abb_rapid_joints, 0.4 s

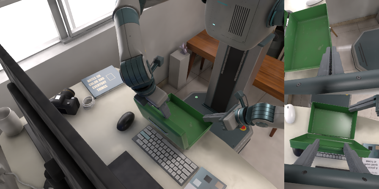R joints 102 -1 -107 58 -53 94 -125, 617 60 232, -35 0 -93, -1 100 0, 70. L joints 58 67 -91 132 -101 34 -36, 404 149 51, 8 -71 -70, -99 0 -11, 3. Torso joints 666. Camera 983 407 875, -43 -51 -75, -73 68 -5
T_ROB_R: MoveAbsJ [102.1,-1.0,-107.2,57.9,-53.4,93.9,-125.3], vmax, fine, tool0;
T_ROB_R: g_MoveTo 69.8;
T_ROB_L: MoveAbsJ [58.0,67.3,-90.5,132.2,-100.8,33.7,-35.8], vmax, fine, tool0;
T_ROB_L: g_MoveTo 2.8;
Set_torso [665.9];

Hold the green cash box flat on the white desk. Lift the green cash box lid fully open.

T_ROB_R: MoveAbsJ [102.1,-1.1,-107.2,57.6,-53.3,94.2,-125.3], vmax, fine, tool0;
T_ROB_R: g_MoveTo 89.8;
T_ROB_L: MoveAbsJ [58.0,67.2,-90.6,132.3,-101.0,34.1,-35.4], vmax, fine, tool0;
T_ROB_L: g_MoveTo 0.0;
